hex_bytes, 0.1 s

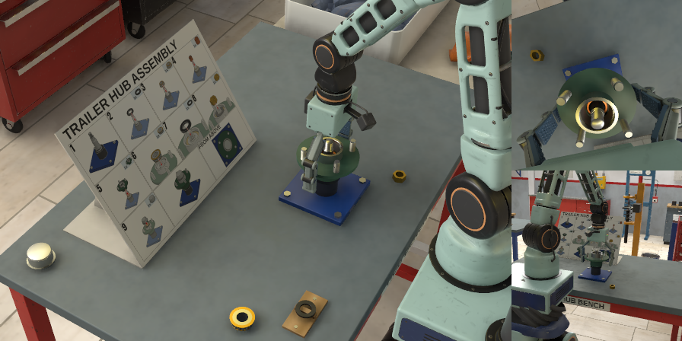R 141 1009 1095, -1 100 0, -51 0 -86, 135. Base. Camera 1076, 0 68 73, 100 0 0

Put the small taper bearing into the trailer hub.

80980278B80080080005D800800800
